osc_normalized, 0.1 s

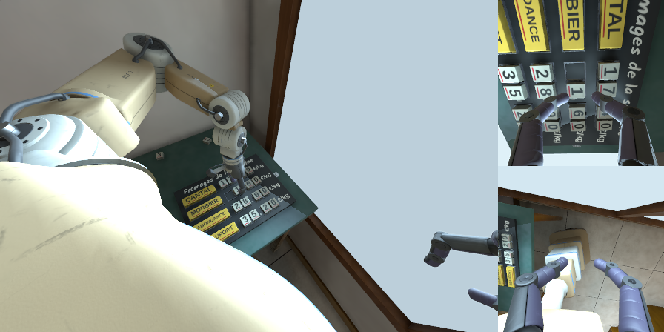R 293 -181 1134, 0 0 -100, -18 -98 0, 40, tips 0 -29 146, 0 28 147. L 289 289 913, 0 -1 -100, 31 95 -1, 35, tips 0 25 145, 0 -27 146. Base. Head 40 52. Camera 75 48 1437, 47 39 -79, 64 -77 0

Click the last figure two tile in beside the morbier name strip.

[0.000, 0.000, 0.000, 0.000, 0.000, 0.000, 0.37, 0.000, 0.000, 0.000, 0.000, 0.000, 0.000, 0.051, 0.129, 0.039, -0.001, 0.001, 0.060, 0.38, 0.000, 0.008, 0.007, 0.000, -0.004, 0.006, 0.000, 0.000, 0.000, 0.000, 0.000]
